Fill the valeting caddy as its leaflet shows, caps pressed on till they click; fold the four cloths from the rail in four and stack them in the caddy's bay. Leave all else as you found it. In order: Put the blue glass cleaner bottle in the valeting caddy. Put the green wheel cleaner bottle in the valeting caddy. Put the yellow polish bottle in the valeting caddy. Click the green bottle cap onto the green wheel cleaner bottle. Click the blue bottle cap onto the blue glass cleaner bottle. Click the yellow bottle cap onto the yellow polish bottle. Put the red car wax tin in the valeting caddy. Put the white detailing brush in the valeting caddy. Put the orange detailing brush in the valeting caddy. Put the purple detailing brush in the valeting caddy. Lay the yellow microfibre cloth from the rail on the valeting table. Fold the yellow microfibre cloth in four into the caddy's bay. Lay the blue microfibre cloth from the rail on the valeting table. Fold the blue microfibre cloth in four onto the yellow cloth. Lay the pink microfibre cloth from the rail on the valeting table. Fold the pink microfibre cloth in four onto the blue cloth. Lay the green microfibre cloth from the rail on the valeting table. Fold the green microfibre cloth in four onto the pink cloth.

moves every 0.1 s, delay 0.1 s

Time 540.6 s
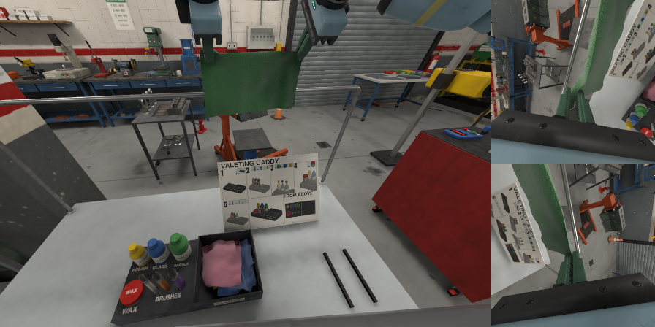C538 R536511378487575565485433573003e593507296 L481511366486575565516567427011e430493285

B489540505
B489540505
B489541505
B489541506
B489541506
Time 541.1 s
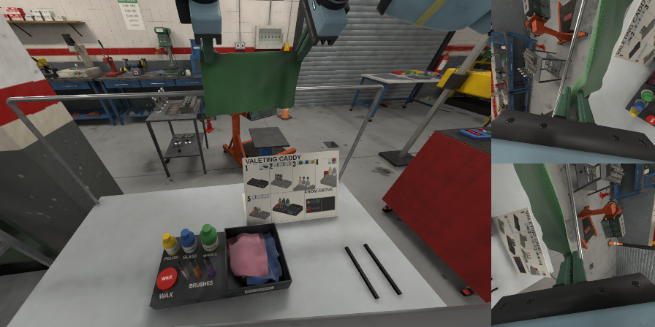C538 R536511378487575565485433573003e593507296 L481511366486575565516567427011e430493285

B489541505
B488541505
B488540505
B489540505
B489540505
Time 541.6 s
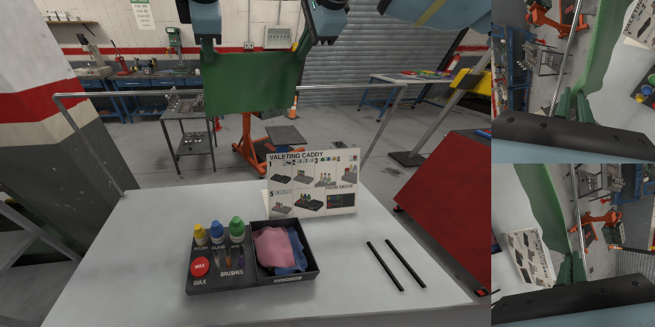C538 R536511378487575565485433573003e593507296 L481511366486575565516567427011e430493285

B489540505
B489539505
B490538505
B490537505
B490536505
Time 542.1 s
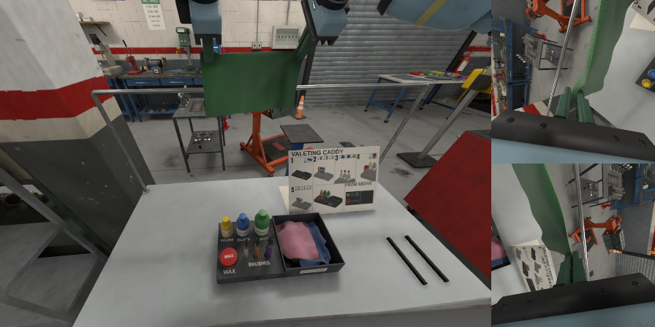C538 R536511378487575565485433573003e594507296 L481511366486575565516567427011e430493285

B490535504
B491534504
B491533504
B491531504
B492530504
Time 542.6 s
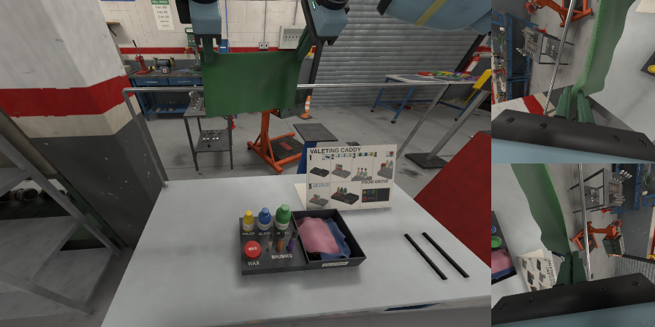C538 R536511378487575565485433573003e593507296 L481511366486575565516567427011e430493285

B492528504
B493527504
B493525503
B494524503
B494522503
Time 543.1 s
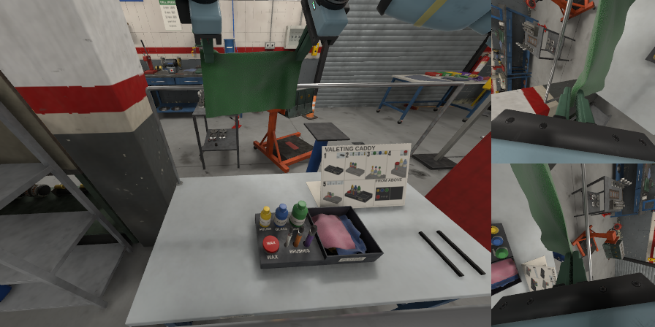C538 R536511378487575565485433573003e593507296 L481511366486575565516567427011e430493285

B494520503
B495518502
B496516502
B496514502
B497512502
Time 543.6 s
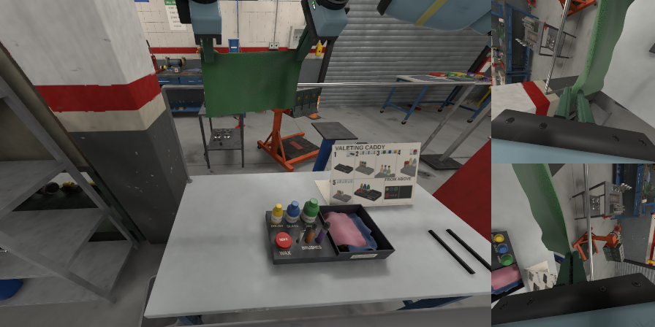C538 R536511378487575565485433573003e593507296 L481511366486574565516567427011e430493285

B497510501
B498508501
B498506501
B499504500
hold
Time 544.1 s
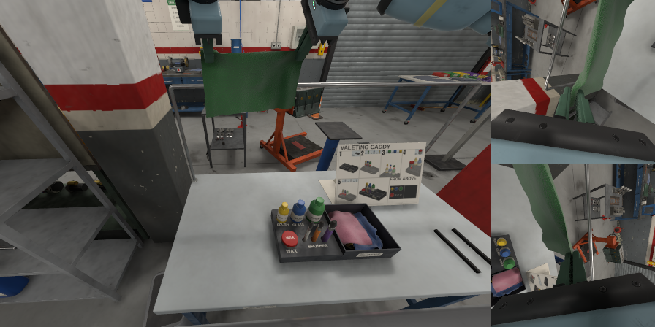C538 R536511378487575565485433573003e593507296 L481511366486575565516567427011e430493285

hold
hold
hold
hold
hold
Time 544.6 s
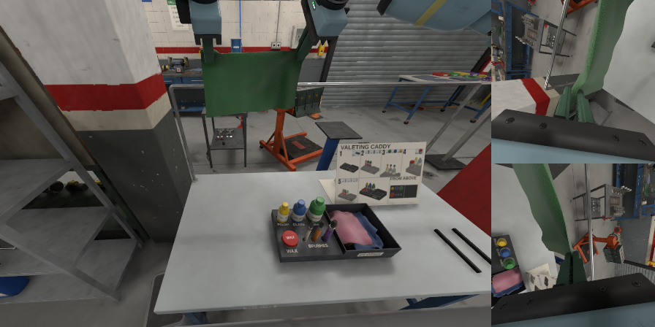C538 R536511378487575565485433573003e593507296 L481511366486575565516567427011e430493285

hold
hold
hold
R498505500 L498504500
R496511499 L496510500
